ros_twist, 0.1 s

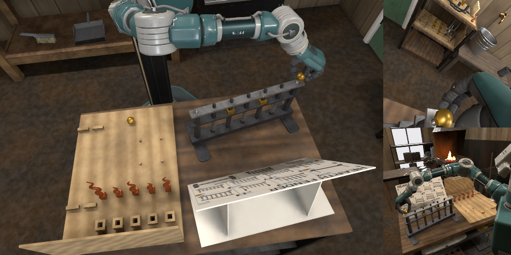R 636 62 211, -1 0 -100, 77 64 0, 21, tips 15 28 124, 24 63 125, 6 65 125, -10 42 56, -22 41 51. Base. Camera 799 -569 823, -39 36 -85, 72 70 -4

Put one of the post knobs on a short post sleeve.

twist: {linear: {x: -0.010, y: 0.002, z: -0.009}, angular: {x: 0.14, y: 0.03, z: 0.13}}
gripper: {position: 0.006}
thumb: {thumb_x: 0.000, thumb_y: 0.000, thumb_z: 0.000}
index: {index_x: 0.000, index_y: 0.000, index_z: 0.000}
middle: {middle_x: 0.000, middle_y: 0.000, middle_z: 0.000}
ring: {ring_x: 0.000, ring_y: 0.000, ring_z: 0.000}
little: {little_x: 0.000, little_y: 0.000, little_z: 0.000}
cmd_vel: {linear: {x: 0.000, y: 0.000}, angular: {z: 0.00}}
